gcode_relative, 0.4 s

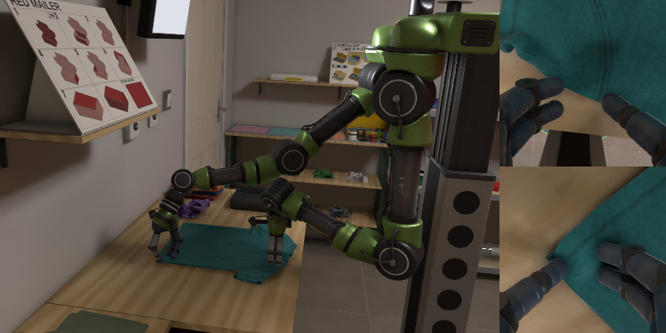R 707 37 19, 1 0 -100, -53 -85 0, 24, tips 0 -21 146, 12 20 147, -12 20 147. L 363 35 52, 0 -1 -100, 6 -100 1, 30, tips 0 24 145, 12 -23 146, -12 -23 147. Base. Camera 261 1293 678, 14 -95 -27, -99 -16 4

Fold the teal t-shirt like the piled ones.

T1 G91 G1 X-0.1 Y0.7 Z0.0 A0.0 B0.0 C0.0 S24.6
T2 G91 G1 X33.2 Y28.5 Z-4.3 A0.3 B0.1 C1.0 S30.3
